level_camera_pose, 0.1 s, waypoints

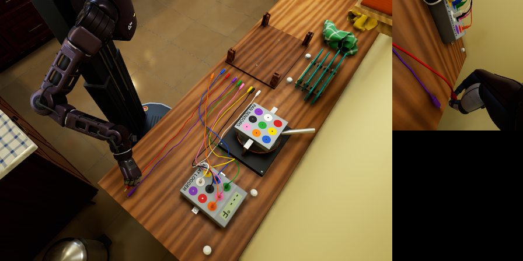R -261 866 224, -31 85 -42, 76 -4 -65, 2, tips 13 28 104, 13 50 105, 5 37 55, -8 35 49, -18 34 45. Base. Camera 942, -1 89 46, 100 2 0
R435716306469585458576496435002t500500500i500500500m500500500r500500500l500500500 B500500500

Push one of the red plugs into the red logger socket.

R446708303488596475567489426000t501507498i501494498m500500499
